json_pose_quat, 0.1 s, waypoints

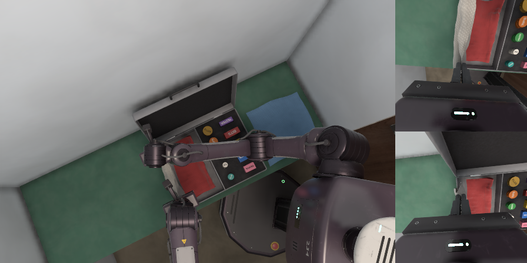R 583 -164 987, 10 -14 -98, -81 -59 0, 2. L 472 -11 988, 10 -14 -99, -81 -59 0, 2. Base. Camera 421 -65 2110, 3 -18 -98, -98 -18 0
{"right": {"position": [0.583, -0.164, 0.987], "rotation": [0.039, 0.887, -0.454, 0.078], "gripper": 0.002}, "left": {"position": [0.472, -0.011, 0.988], "rotation": [0.038, 0.887, -0.454, 0.077], "gripper": 0.002}, "base": [0.000, 0.000, 0.000]}

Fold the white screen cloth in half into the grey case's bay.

{"right": {"position": [0.584, -0.164, 0.986], "rotation": [0.040, 0.887, -0.453, 0.077], "gripper": 0.000}, "left": {"position": [0.474, -0.010, 0.988], "rotation": [0.041, 0.887, -0.453, 0.078], "gripper": 0.000}, "base": [-0.010, -0.009, 0.000]}
